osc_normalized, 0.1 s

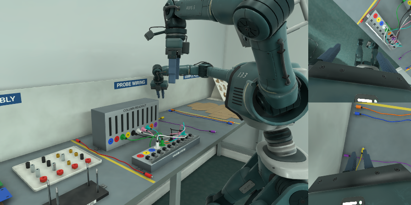R 527 -527 167, -6 -44 -89, -100 9 2, 21. L 362 205 377, 0 0 -100, 0 -100 0, 110. Base. Camera 288 905 450, 19 -96 -22, -98 -20 1

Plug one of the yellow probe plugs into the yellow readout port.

[-0.004, -0.005, -0.163, -0.047, 0.012, -0.166, 0.63, 0.000, 0.000, 0.000, 0.000, 0.000, 0.000, -1.00, 0.000, 0.000, 0.000]
